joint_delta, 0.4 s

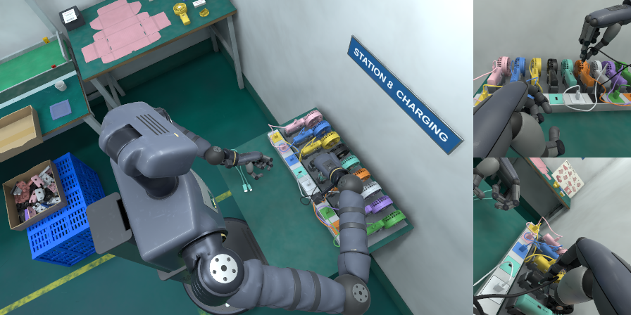R joints 62 34 -82 89 101 -40 -56, 524 -4 168, 15 23 -96, -3 97 23, 0, tips 14 38 124, 17 54 126, 6 45 63, -10 42 56, -22 41 51. L joints -13 51 -46 126 -36 -32 118, 354 103 107, 26 -66 -70, -96 -20 -17, 11, tips 17 -28 107, 17 -66 108, 6 -43 74, -10 -40 66, -22 -39 59. Torso joints 815. Base. Camera 164 -349 1224, 9 46 -88, 89 -44 -14

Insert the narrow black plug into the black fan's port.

R567322438305416450608500t502512496i502486495m500500500r500500501l501499501 L500500499501500499499500t500500500i500500500m500500500r500500500l500500500 B500500500
